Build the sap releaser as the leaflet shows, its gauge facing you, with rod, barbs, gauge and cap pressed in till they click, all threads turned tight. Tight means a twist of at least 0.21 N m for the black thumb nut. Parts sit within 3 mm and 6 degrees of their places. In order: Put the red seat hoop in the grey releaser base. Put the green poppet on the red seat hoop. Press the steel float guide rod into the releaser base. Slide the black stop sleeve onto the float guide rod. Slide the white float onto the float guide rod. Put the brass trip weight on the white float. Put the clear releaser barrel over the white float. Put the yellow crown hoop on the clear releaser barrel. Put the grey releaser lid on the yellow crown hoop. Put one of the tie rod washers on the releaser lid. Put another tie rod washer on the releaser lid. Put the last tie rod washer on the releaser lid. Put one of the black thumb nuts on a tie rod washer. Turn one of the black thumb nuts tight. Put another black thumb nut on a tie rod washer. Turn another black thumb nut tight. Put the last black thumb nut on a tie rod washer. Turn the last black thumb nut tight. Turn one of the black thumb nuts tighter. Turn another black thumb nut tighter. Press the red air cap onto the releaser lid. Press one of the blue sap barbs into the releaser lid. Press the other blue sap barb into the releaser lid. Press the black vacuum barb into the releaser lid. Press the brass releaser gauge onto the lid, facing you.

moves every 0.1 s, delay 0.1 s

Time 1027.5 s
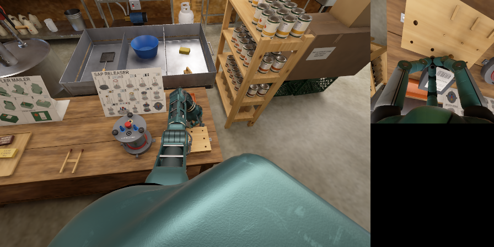C557 R510689371500600500400500505006t500490651i510506651m489506651e492618308 E454557

R495476498500499501500
R488478497500496501500
R476480494500492500500
R465480491499489500500
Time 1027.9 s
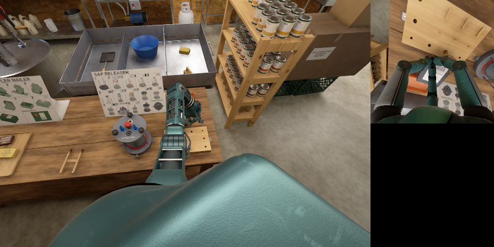C557 R507679370499600500400499501006t500490651i510506651m489506651e490622305 E454557

R456479487499486500500
R450477486499484500500
R448476486499483501500
R448475486498483501500
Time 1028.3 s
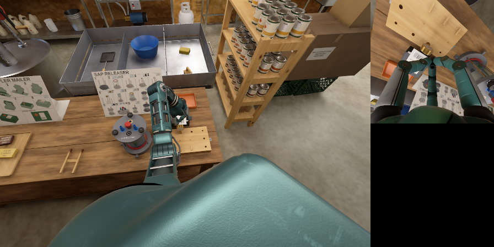C557 R487670365500600499402500479006t500490651i510506651m489506651e482627299 E454557

R448475486498483501500
R447475486499483501500
R447476486499483501500
R448476486499483501500
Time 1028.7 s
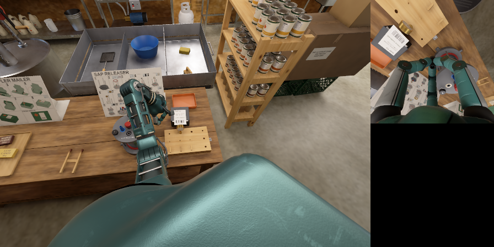C557 R464659359499600498411498455006t500490651i510506651m489506651e472627296 E454557

R449478486499483502500
R451482487499484502500
R453490488499485501500
R456500488499486501500
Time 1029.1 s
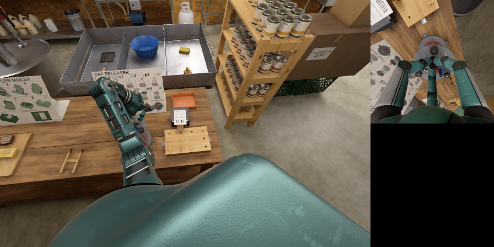C557 R443650353499600496425497434006t500490651i510506651m489506651e461624294 E454557

R463508490499488501500
R473514493500491501500
R486521496500495501500
R495525498
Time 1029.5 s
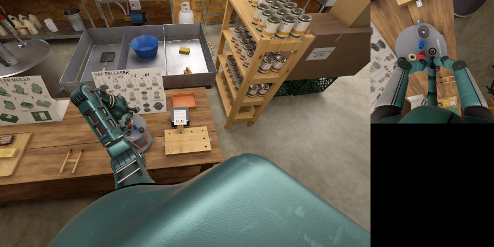C557 R428655349499600495436496423006t500490651i510506651m489506651e455623291 E454557

R500522500
R501516501
R500508501
R500503500
